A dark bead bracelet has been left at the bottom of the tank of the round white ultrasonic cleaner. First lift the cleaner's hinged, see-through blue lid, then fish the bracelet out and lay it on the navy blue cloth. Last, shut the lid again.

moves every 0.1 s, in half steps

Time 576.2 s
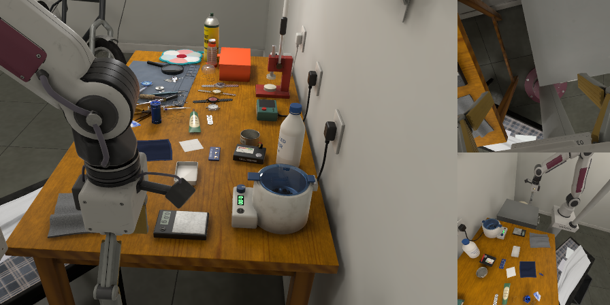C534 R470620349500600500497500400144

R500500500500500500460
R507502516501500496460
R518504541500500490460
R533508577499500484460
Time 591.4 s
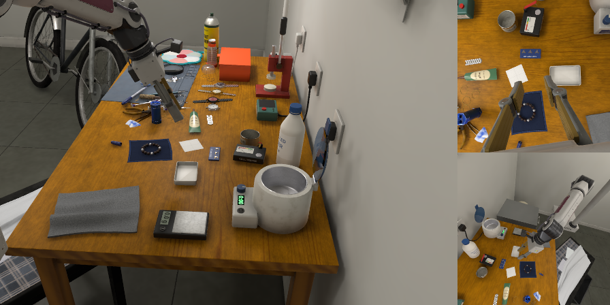C534 R474627489541590513519505402040

R607450419499510485500
R607450421499510485500
R607450421499510484500
R607450421497510483500
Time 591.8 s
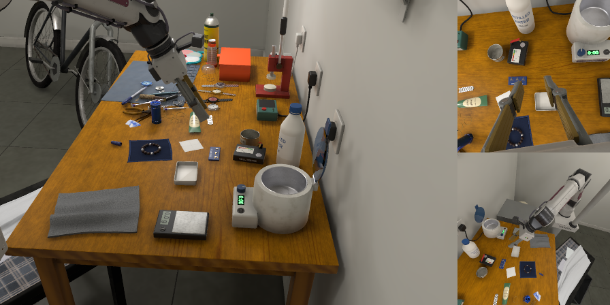C534 R491619476549587510514504401040

R607448419497510483500
R607450419497510485500
R609448419499510485500
R609448421499510485500
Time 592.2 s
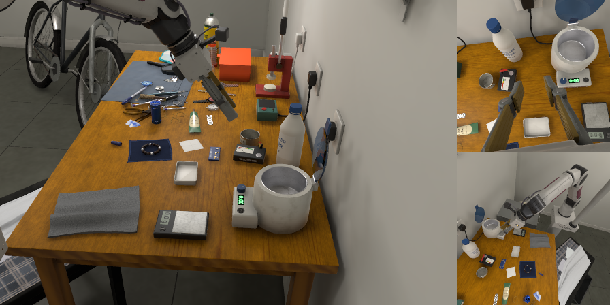C534 R509611463556583507509502400040

R607448419499510484500
R607450421499510484500
R607450419497510483500
R607450421497510485500
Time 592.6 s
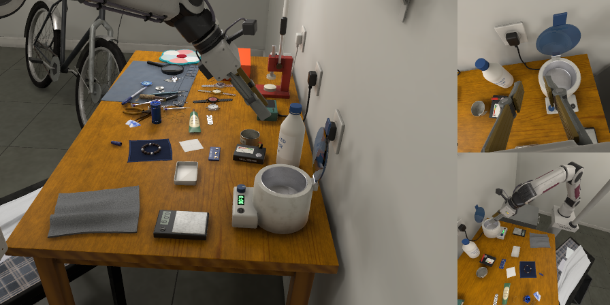C534 R526603450563578503504501400040

R607450421497510485500
R604452424499510485500
R592458432499508485500
R575466444501506488500
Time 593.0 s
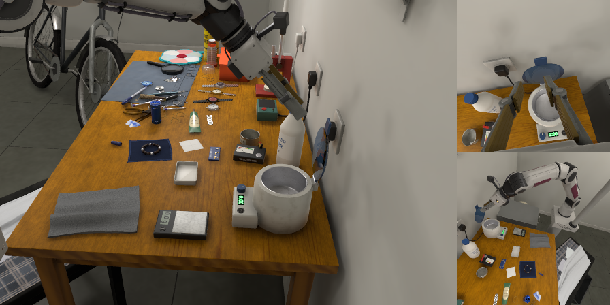C534 R543595438569573499499500400040

R552474460500504492500
hold
hold
hold
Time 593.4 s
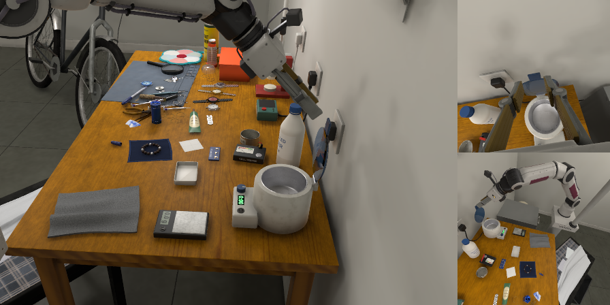C534 R548593435570571498498500400040

hold
hold
hold
R512512501
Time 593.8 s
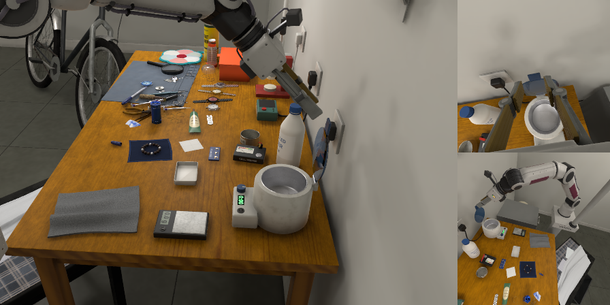C534 R548593435571571498498500400040

R525524499
R535536497500502500500
R538538496
R535536497
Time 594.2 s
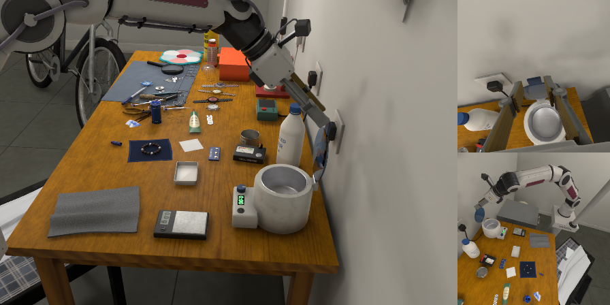C534 R553598434570571498497500400040

R531530498
R521520498
R513512499
hold
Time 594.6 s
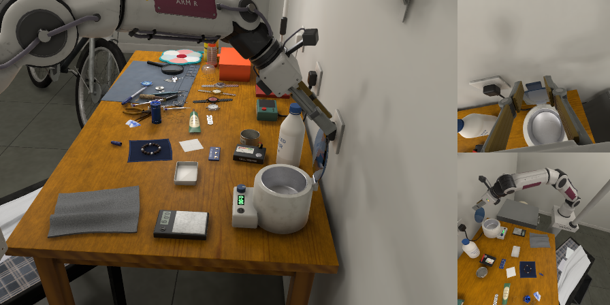C534 R556601434570571498497500400040

hold
hold
R500500502500500500485
hold
